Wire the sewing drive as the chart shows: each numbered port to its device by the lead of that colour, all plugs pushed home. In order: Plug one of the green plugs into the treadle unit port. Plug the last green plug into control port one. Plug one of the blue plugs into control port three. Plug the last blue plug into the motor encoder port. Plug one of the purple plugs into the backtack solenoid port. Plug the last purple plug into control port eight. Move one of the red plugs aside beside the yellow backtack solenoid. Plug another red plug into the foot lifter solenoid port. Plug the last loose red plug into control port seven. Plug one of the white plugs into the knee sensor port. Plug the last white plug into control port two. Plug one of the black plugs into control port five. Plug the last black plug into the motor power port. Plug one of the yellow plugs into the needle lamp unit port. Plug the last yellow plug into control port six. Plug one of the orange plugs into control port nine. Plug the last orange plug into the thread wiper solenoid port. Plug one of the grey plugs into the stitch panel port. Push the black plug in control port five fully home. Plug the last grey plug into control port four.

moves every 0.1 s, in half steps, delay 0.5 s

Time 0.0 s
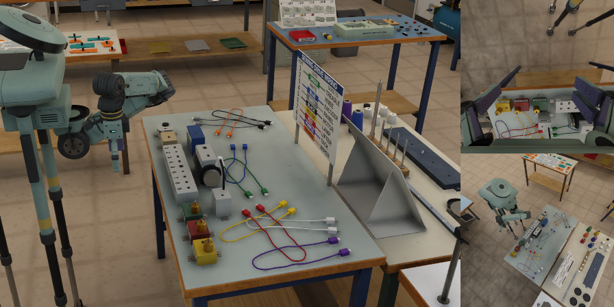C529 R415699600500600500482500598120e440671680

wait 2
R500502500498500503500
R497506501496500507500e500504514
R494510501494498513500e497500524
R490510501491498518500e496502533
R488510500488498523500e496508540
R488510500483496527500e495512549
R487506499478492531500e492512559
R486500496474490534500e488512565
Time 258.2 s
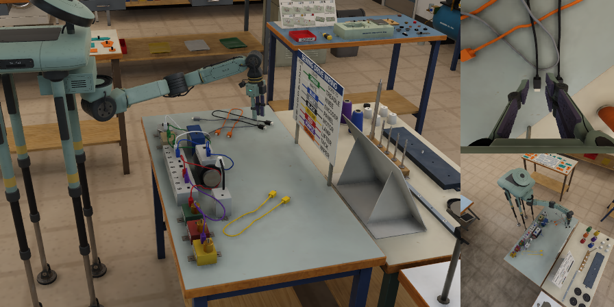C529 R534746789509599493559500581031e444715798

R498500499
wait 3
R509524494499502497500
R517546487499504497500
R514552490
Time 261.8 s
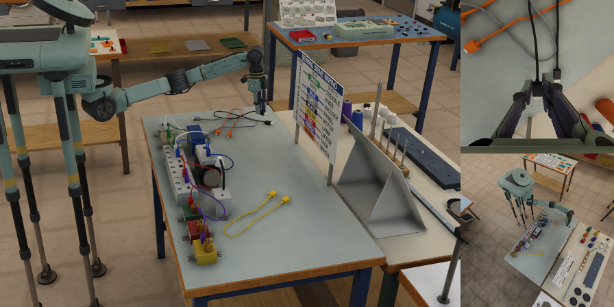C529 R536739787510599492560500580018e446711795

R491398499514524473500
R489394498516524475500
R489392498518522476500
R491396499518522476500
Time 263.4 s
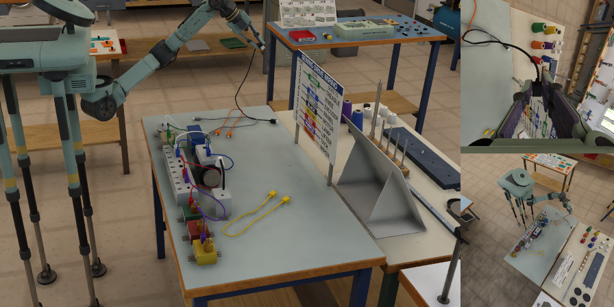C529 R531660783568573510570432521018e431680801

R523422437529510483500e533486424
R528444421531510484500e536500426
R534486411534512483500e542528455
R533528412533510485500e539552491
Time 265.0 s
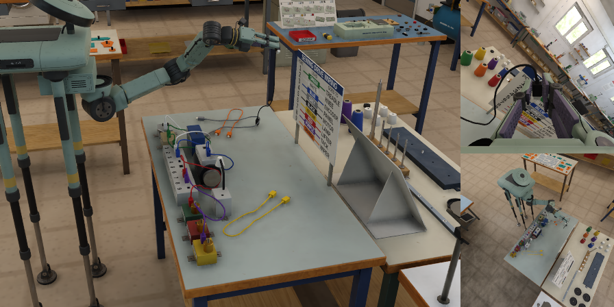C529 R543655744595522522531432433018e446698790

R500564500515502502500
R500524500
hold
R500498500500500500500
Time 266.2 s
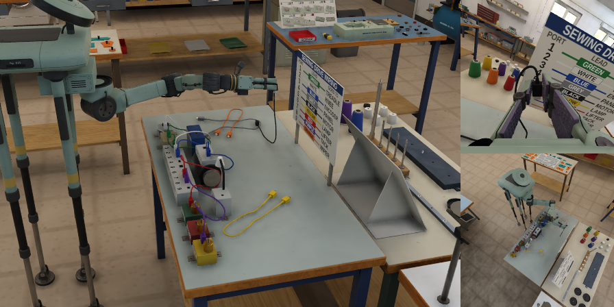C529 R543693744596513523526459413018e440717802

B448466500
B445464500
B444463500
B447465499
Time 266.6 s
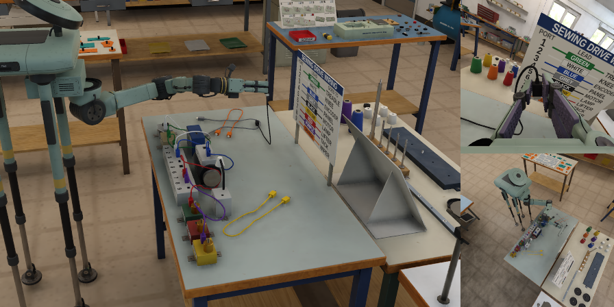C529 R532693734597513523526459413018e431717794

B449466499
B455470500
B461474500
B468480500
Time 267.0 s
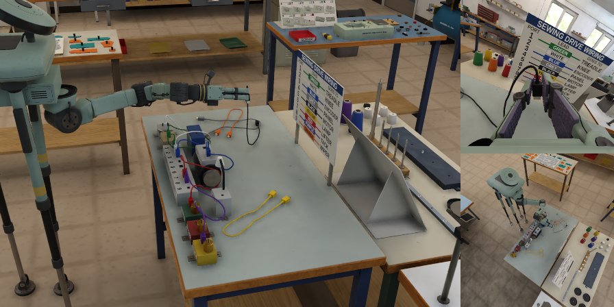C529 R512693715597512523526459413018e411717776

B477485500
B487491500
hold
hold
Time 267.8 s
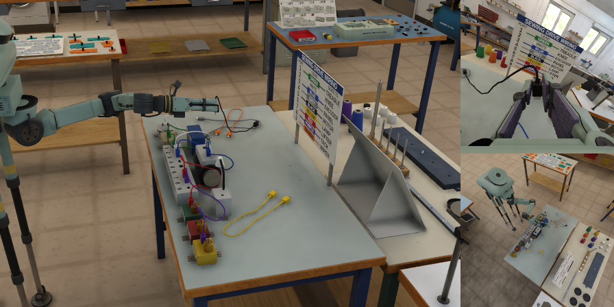C529 R485693690597512523526459413018e383717749

hold
R472528488511502502500
R445558475520502505500
R435570472523502505500
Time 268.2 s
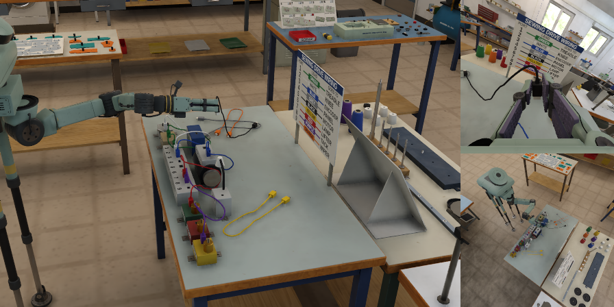C529 R486693691597513523526459413018e383717749

R435572472522502507500
R437570473524502508500
R435570472524502508500
R435570472524502508500
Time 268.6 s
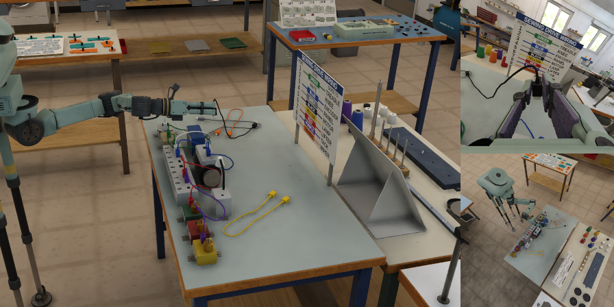C529 R482697689597512522525463410018e382717750

R438572471522502507500
R448576475520500505500
R458580481516500505500
R472564488510500504500
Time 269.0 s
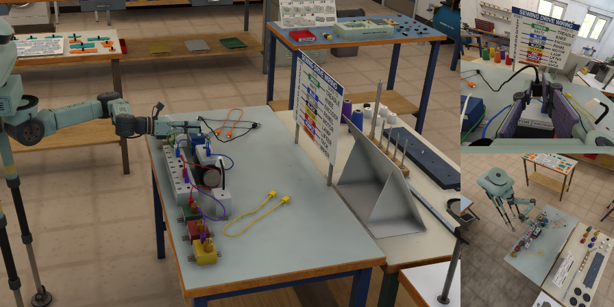C529 R468712683597512522524481405018e380720753

R489538495
R497518498
hold
hold
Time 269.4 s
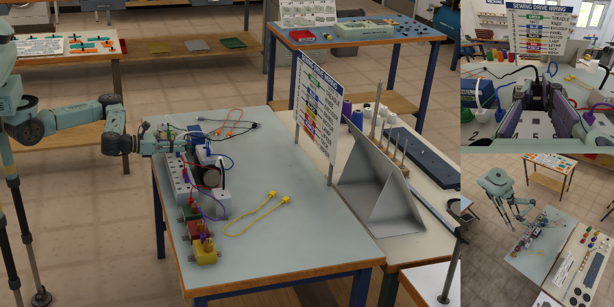C529 R455728677597512523523497403018e380722752

hold
hold
hold
hold
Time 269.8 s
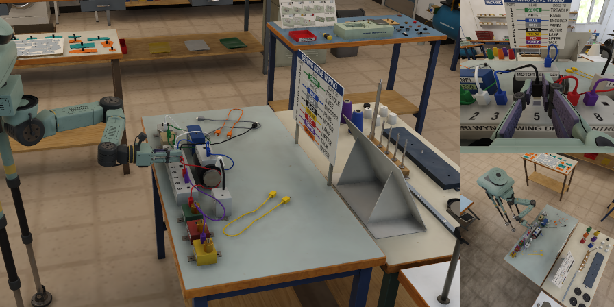C529 R453736676596513523524499403018e381726751

R502500501
R503500502
hold
hold
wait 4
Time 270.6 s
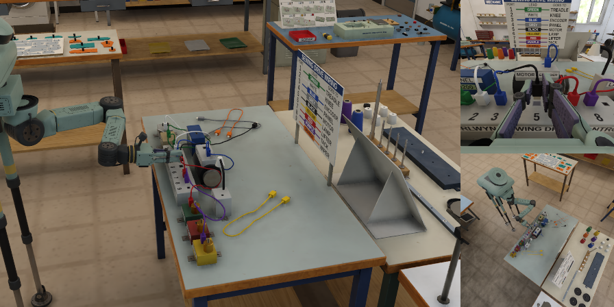C529 R453735676596513523524499403018e380726751

R500508500501500498500
R501516498502500497500
R501518498
R500516500
R499510502
R500508500
R500510500
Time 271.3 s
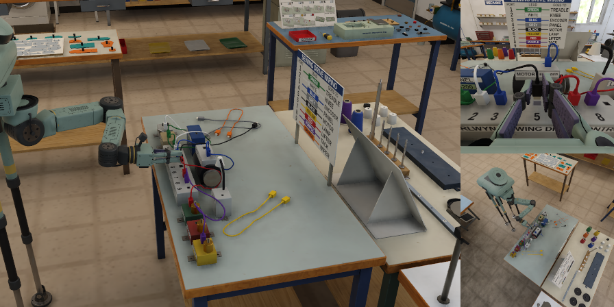C529 R453737676597512523524500403018e380726751

R500516500
R502520501499500502500
R502522501499500506500
R503526499499500509500
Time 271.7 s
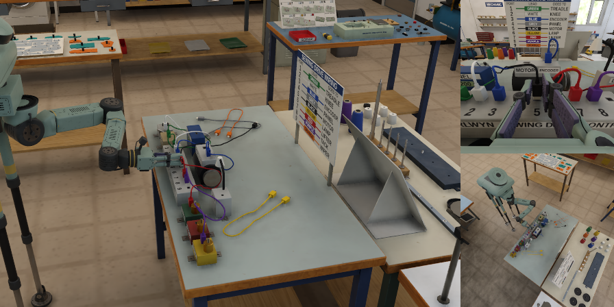C529 R453739676597511523524500403018e380727751

R503530499499500509500
R500524500
hold
hold
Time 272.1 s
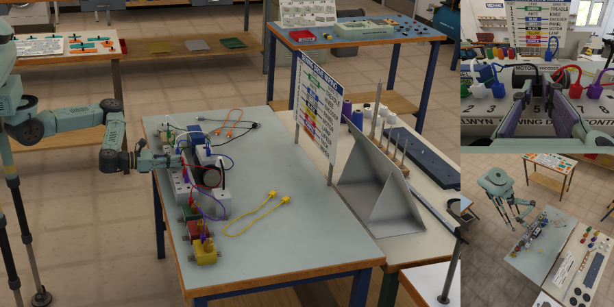C529 R453741676597510523523499403018e380728751

R500512500501500506500
R501500498501500503500
R500498500
R500496500
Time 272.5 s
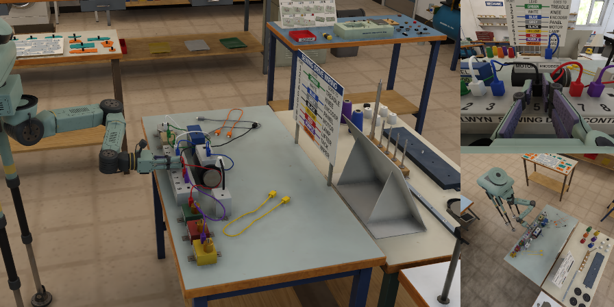C529 R453742676597511523524499403018e380729751

R500496500501500498500
hold
hold
R500498500501500498510
R500500500501500498508
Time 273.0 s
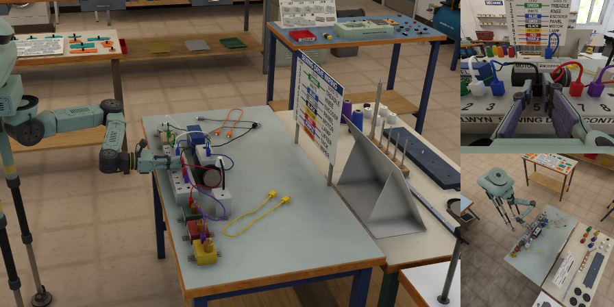C529 R453742676597512523524499403018e380729751

hold
hold
hold
hold
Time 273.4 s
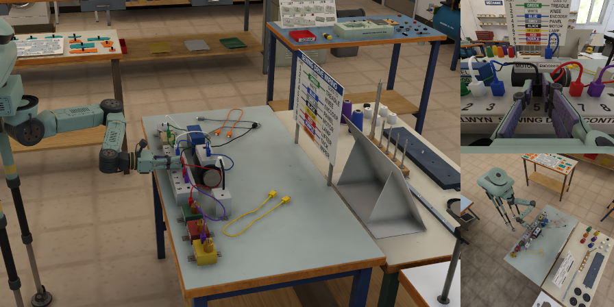C529 R453742676597512523524500403018e380729751

hold
hold
R474474493497500501500
R451446488490500501500
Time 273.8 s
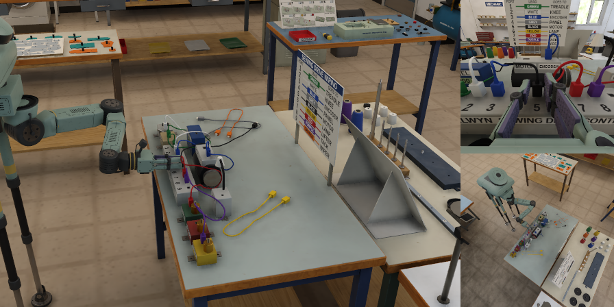C529 R453742676597511523524500403026e380729751

R460426489481496500500
R485420498474492500500e512490489
R498420499470492503500
R500426500471492501500
R500454500481496500500
hold
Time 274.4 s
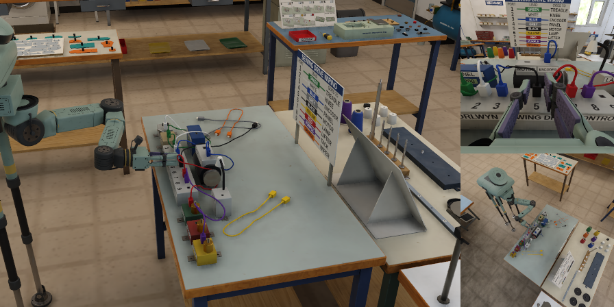C529 R448736675597512523523497403026e381727751

hold
hold
hold
Re497468508
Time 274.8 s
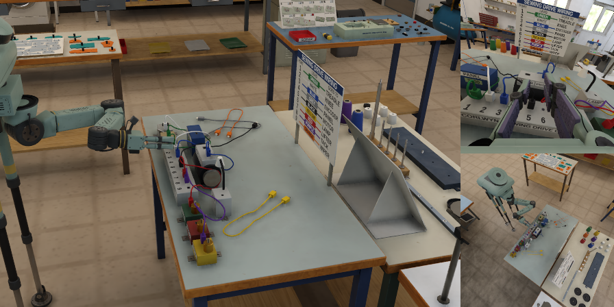C529 R446720675595519525529477407026e383726748

Re495432511
Re492418509
Re490416505
Re487414502
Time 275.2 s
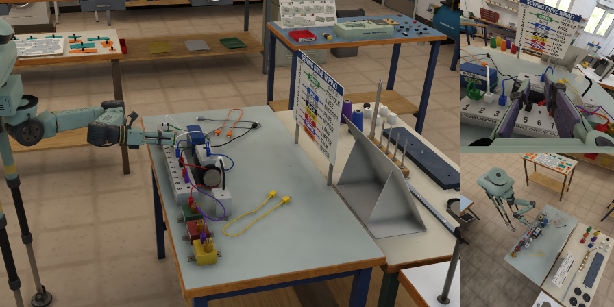C529 R446718675595519525529475408026e384726747

Re486418496
Re484418492
Re481418488
Re480418483
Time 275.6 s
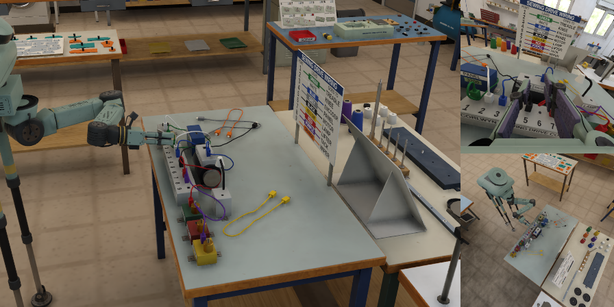C529 R446718675595519525529475408026e383715749

Re478422482
Re475420475
Re480438478
hold
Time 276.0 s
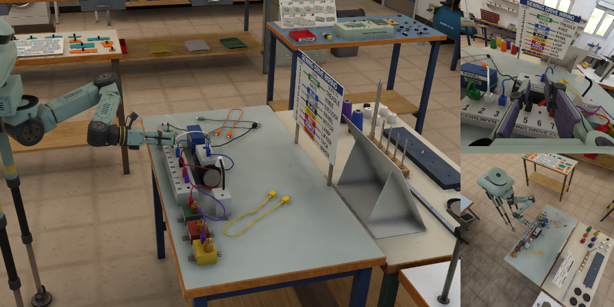C529 R446718675595519525529475408026e380697749

hold
R500500500
hold
hold
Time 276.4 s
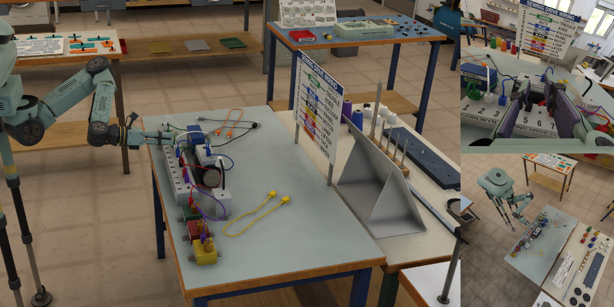C529 R446718675595519525529475408026e375679745

B501501500
B502503500
B504506500
B506510500
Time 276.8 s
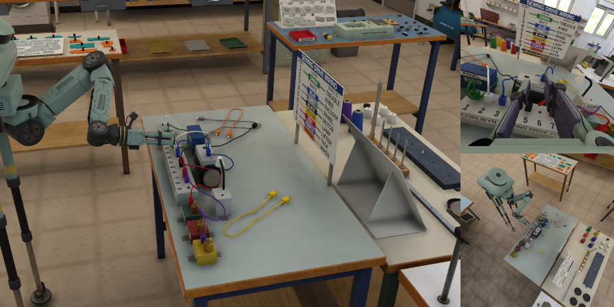C529 R446718675595519525529475408026e374676744

B508514501
B510517501
B512519501
B514522500
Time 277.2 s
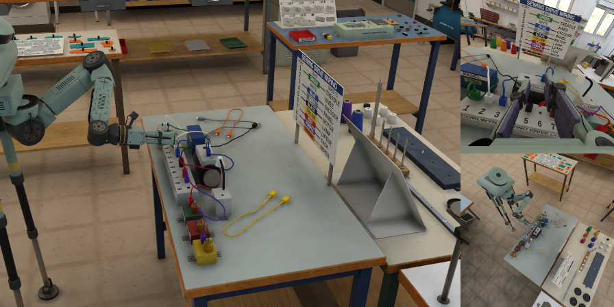C529 R446718675595519525529475408026e374676744

B516526500
B517529501
B519531501
B520532501
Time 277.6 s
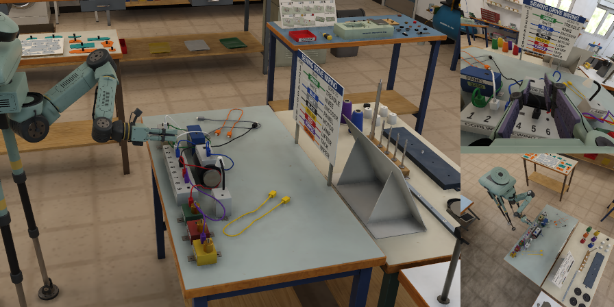C529 R449717683595519525529475408026e376676750

B522535501
B523538501
B524539501
B525541501
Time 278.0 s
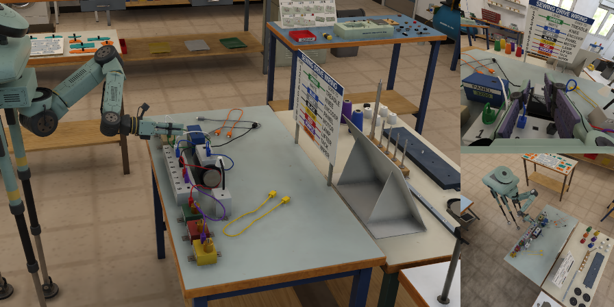C529 R454717696595519525530475408026e381676762

B526543501
B527544502
B527545502
B527544501
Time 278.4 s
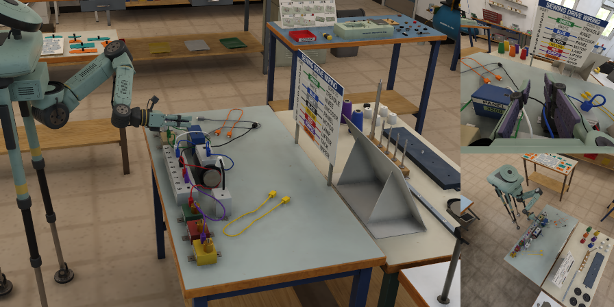C529 R461718713595519526530475408026e388676779

B528545501
B527545501
B528546502
B527544502
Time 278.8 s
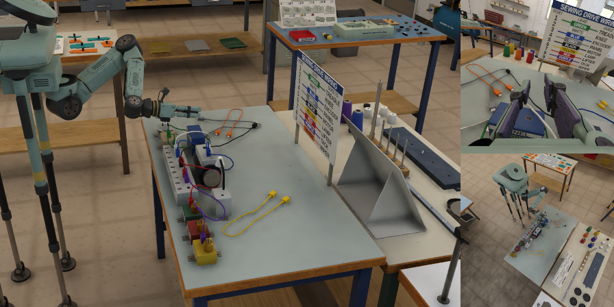C529 R469717734595519526530475408026e396676799

B527544501
B526543501
B526543501
B525541501
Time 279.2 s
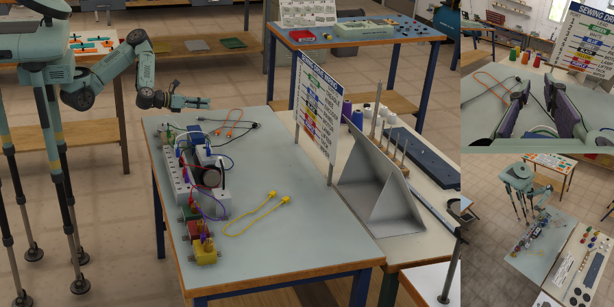C529 R478718756595519526531475408026e404676821

B524539501
B523537501
B522535501
B520533501
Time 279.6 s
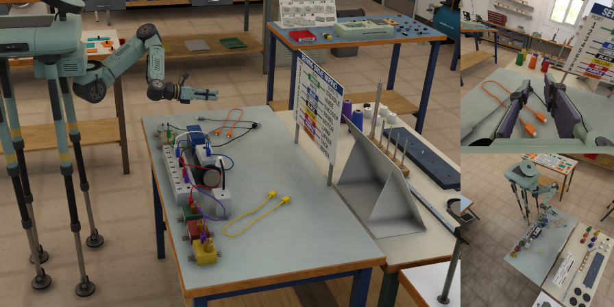C529 R486717778594519527531475408026e412676843

B519531501
B517527501
B515524501
B513522501
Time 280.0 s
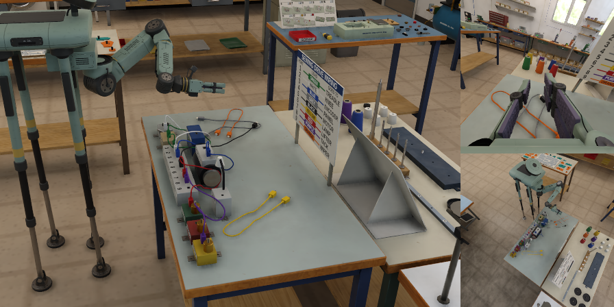C529 R493718797594519527531475408026e419676862

B512520501
B510516500
B508513500
B506510500
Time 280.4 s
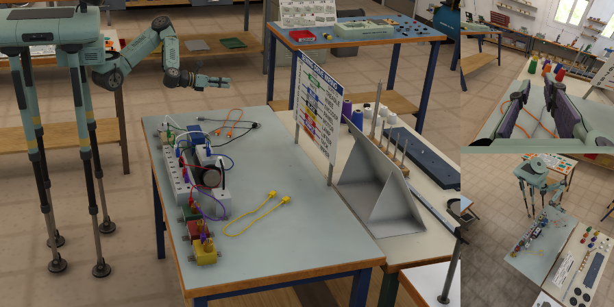C529 R498718811594519527531475409026e424676877

B504506500
B502503500
hold
hold
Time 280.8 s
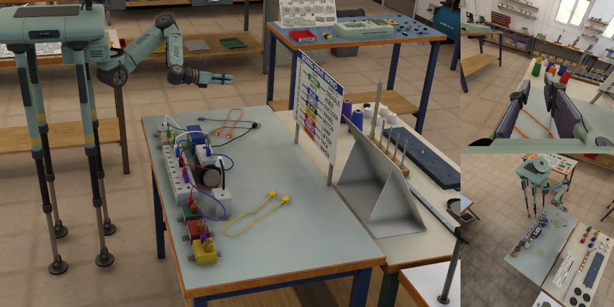C529 R502718820594519527532475409026e428676886

hold
hold
R509508489487494506500e523534500
R516516477473488509500e544566497
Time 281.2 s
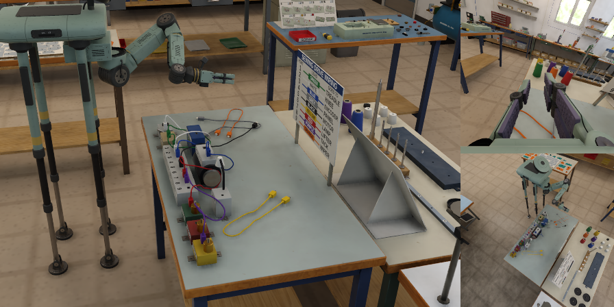C529 R503718823594519527532475409026e429676890

R521522473469486512500e546566486
R521522473468486513500e537544478
R519518474468484513500e530520471
R519518474469482512500e529518469
R520520472470482510500
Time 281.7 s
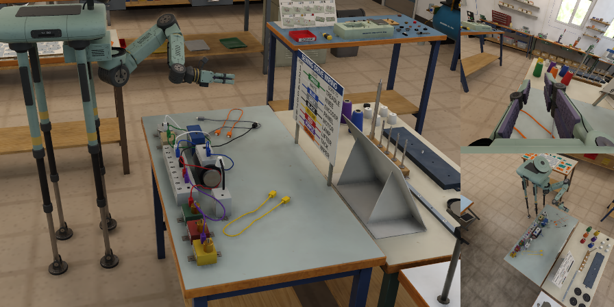C529 R503718822593522528534472410026e431678890

R520520472472482511500
R519520474472480511500
R519520474472478511500e525514464
R520520475474478512500e522506462
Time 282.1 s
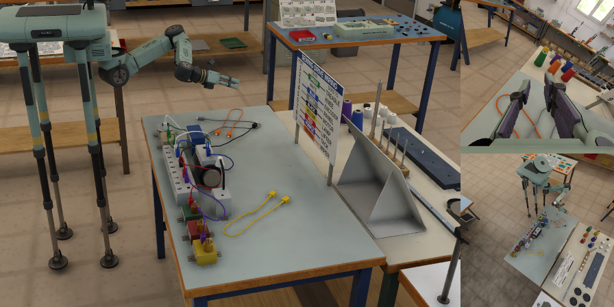C529 R508722816587538531547456423026e439688885

R520518472475478510500e518498459
R520520472475476510500e515496460
R519518474475476510500e516500458
R519518474477474511500e515502460
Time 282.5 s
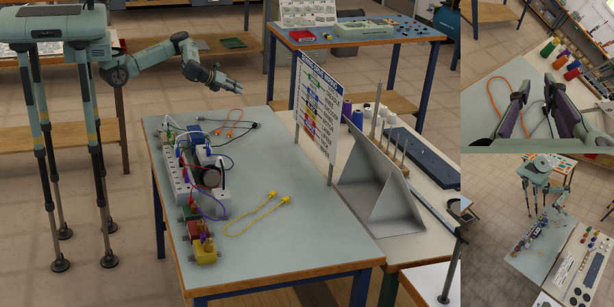C529 R512727810579552534561446442026e446695878

R519520474478474510500e514498459
R520520472478472510500e514504459
R520518472479472511500e516514456
R519520474481472512500e513506452
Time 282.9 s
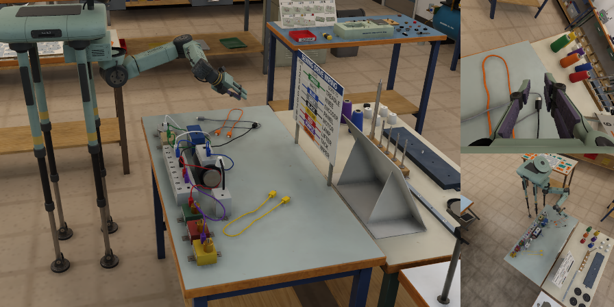C529 R516731804567565536574443465026e450695869

R519520474482470510500e509496451
R519516474483470508500e509504451
R518516471482470510500e510516450
R520520472484468511500e509520444
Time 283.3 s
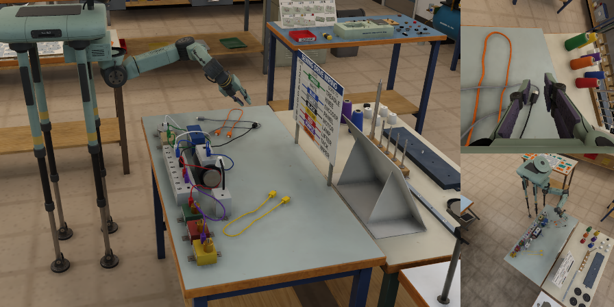C529 R520735799554576536583445491026e453695860

R519518474486468510500e506518440
R519518474488470509500e506514433
R518516476489464507500
R509512485485440491500
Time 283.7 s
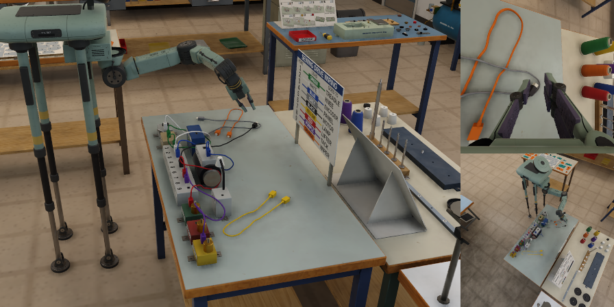C529 R524739793539585536587453517026e455697849

R503504492482414472500
R502500501481402462500e503502502
R500500500481400462500
R500500500482400465500
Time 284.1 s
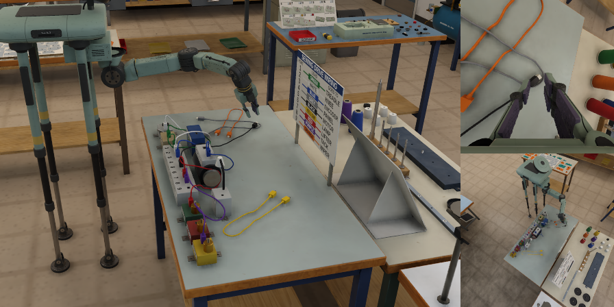C529 R528743787523591533583464542026e457700835

R500500500480398464500
R500500500480400464500e502504501
R500500500482398465500
R500498500482398465500
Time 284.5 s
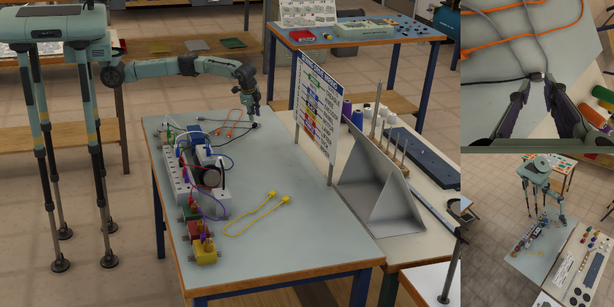C529 R530745785518593533540463584026e457703829

R500500500482406465500
R501500503490440478500
hold
R499500497498498499500
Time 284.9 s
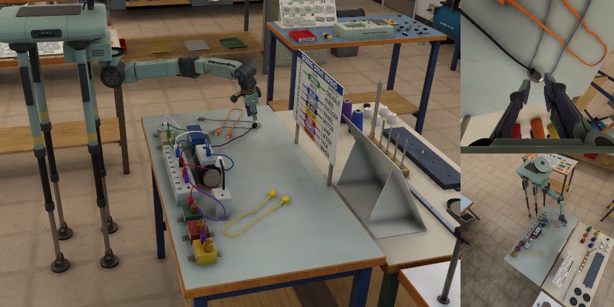C529 R530745785518593532461476589026e457704829

hold
R500500500500500500500
hold
R500500500
